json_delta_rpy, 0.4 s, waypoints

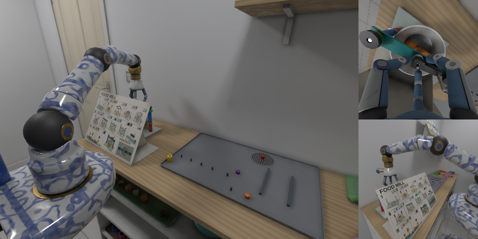R 619 264 182, 0 0 -100, 2 -100 0, 37, tips 0 -26 146, 23 14 146, -23 14 147. Base. Camera -93 -542 504, 76 53 -38, 57 -82 0

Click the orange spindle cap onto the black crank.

{"arm": {"position": {"x": -0.2, "y": -0.2, "z": 12.2}, "grip": 0.27, "thumb": {"thumb_x": 0.0, "thumb_y": -0.6, "thumb_z": 0.0}, "index": {"index_x": 0.9, "index_y": 0.5, "index_z": 0.0}, "middle": {"middle_x": -0.9, "middle_y": 0.5, "middle_z": 0.0}}, "base": {"forward": -0.1, "left": -0.1, "turn_left": 0.0}}
